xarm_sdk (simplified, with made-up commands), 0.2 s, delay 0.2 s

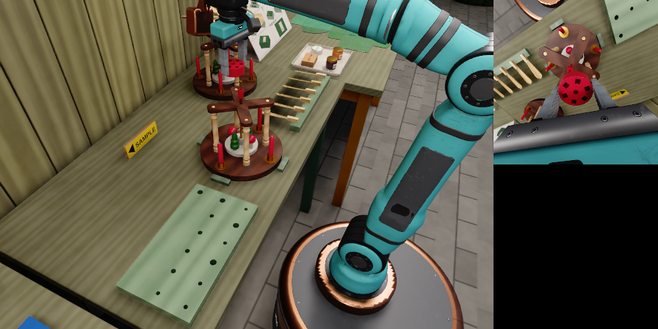R 515 86 300, 0 0 -100, -3 100 0, 56. Camera -76 694 742, 49 -54 -68, -75 -67 0
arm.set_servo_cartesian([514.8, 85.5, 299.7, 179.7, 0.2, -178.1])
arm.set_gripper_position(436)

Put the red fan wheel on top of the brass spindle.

arm.set_servo_cartesian([501.0, 75.0, 285.6, 179.7, 0.1, -179.6])
arm.set_gripper_position(349)
